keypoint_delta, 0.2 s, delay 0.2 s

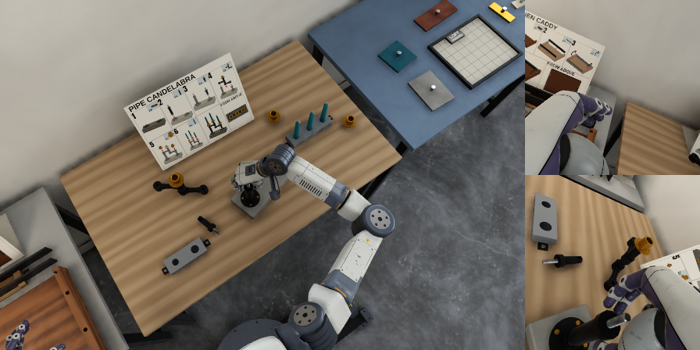R -69 1265 438, -1 100 0, -100 -1 -1, 38, tips 15 20 125, 24 73 125, 6 73 125, -10 39 64, -22 39 57. L -582 1086 -27, 39 52 76, 89 0 -45, 96, tips 15 12 123, 21 -106 124, 4 -106 125, -13 -107 122, -28 -104 102. Base. Camera 1435, -2 93 35, 100 2 0

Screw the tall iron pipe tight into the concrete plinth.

R500499499496500504506500497t500500500i500500500m500500500r500501502l501500502 L500500499 B500500500
